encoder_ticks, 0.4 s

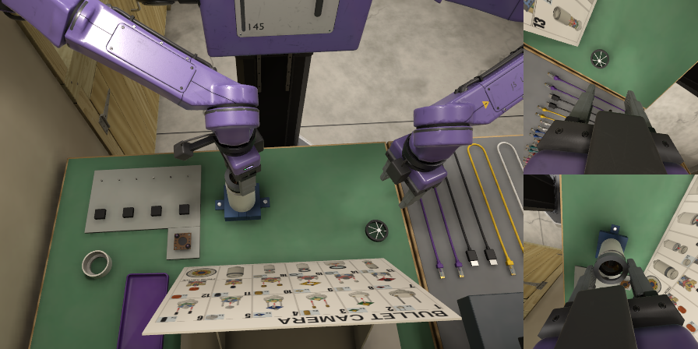R joints 132 32 49 121 -45 -72 -24, 402 -109 142, 0 0 -100, 92 40 0, 59. L joints 98 58 80 118 -56 -102 23, 441 200 122, 0 0 -100, -93 -36 0, 56. Torso joints 766. Base. Camera 746 -87 796, -46 3 -89, 6 100 0
3550,2416,2610,3428,1538,1224,1780,59,3159,2703,2957,3393,1405,886,2309,56,766,0,0,2048

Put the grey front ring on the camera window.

3548,2408,2606,3421,1539,1222,1780,54,3159,2703,2957,3393,1406,886,2309,56,766,0,0,2048
